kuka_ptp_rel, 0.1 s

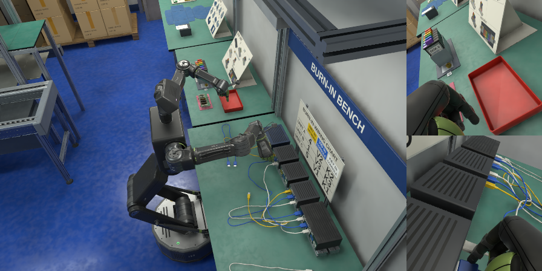R joints 97 5 -119 71 -104 95 -14, 578 -112 80, 34 -2 -94, -5 -100 0, 6, tips 12 31 124, 16 59 126, 7 45 63, -10 43 56, -22 42 51. L joints 113 66 -114 118 -114 106 -40, 428 402 172, 17 1 -99, 0 -100 -1, 11, tips 15 -28 125, 15 -66 125, 6 -43 74, -10 -40 66, -21 -39 60. Torso joints 386. Base. Camera 85 -1245 1498, 7 71 -70, 98 -17 -8

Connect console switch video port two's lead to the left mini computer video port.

R: PTP_REL {A1 0.03, A2 0.05, A3 -0.01, A4 0.08, A5 0.01, A6 -0.01, A7 0.04}
R: GRIP(0.2)
L: PTP_REL {A1 0.01, A2 -0.02, A3 0.01, A4 0.05, A5 0.02, A6 0.05, A7 0.05}
L: GRIP(11.2)
